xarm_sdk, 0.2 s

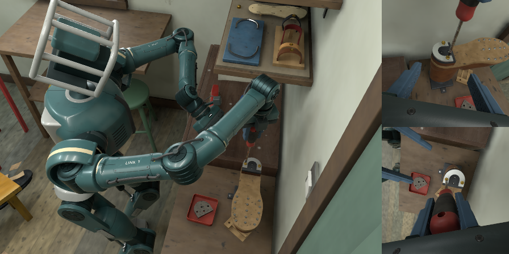R 549 -55 373, -3 5 -100, 97 23 -1, 32. L 481 -3 281, 69 -44 -57, -54 -84 0, 76. Base. Camera 367 -731 1186, -1 65 -76, 100 2 0
right.set_servo_cartesian([549.1, -55.0, 373.2, -179.2, -2.9, 103.5])
right.set_gripper_position(248)
left.set_servo_cartesian([481.0, -3.3, 281.2, -179.9, -54.9, -33.0])
left.set_gripper_position(591)
base.move(0.0, 0.0, 0.0)

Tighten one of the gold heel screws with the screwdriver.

right.set_servo_cartesian([548.4, -54.8, 373.2, -179.2, -2.9, 134.0])
right.set_gripper_position(0)
left.set_servo_cartesian([481.0, -3.2, 281.2, -179.9, -55.0, -33.0])
